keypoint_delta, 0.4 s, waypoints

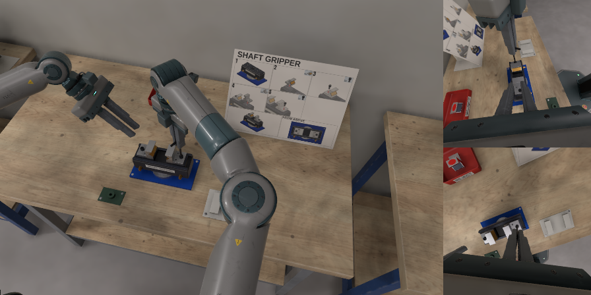R -105 752 522, 0 100 0, 74 0 -67, 5. L -248 738 557, 61 77 -15, -25 0 -97, 20. Base. Camera 941, 2 83 56, 100 -3 0

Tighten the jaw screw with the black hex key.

R501500499521500503478500497 L500500500
